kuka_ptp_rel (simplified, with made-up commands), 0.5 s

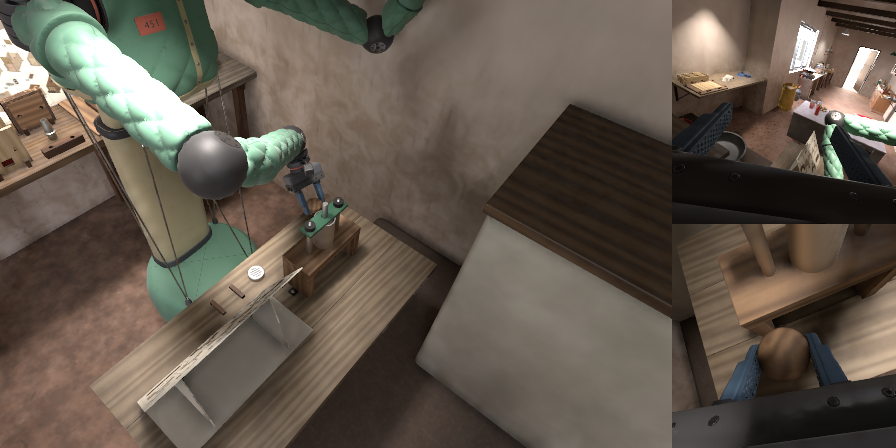R joints 84 6 -128 115 -140 84 139, 561 97 137, 55 -12 -83, -22 -98 0, 50. L joints 48 44 9 108 -71 78 -19, 702 408 856, 41 -91 -7, -91 -42 -1, 110. Torso joints 874. Camera 1096 -593 1084, -35 54 -76, 79 60 6

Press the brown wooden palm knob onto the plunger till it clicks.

R: PTP_REL {A1 12.09, A2 8.51, A3 -0.09, A4 11.09, A5 -0.25, A6 -8.57, A7 -12.40}
R: GRIP(40.4)
L: PTP_REL {A1 -0.07, A2 0.06, A3 0.06, A4 -0.03, A5 0.09, A6 -0.01, A7 -0.06}
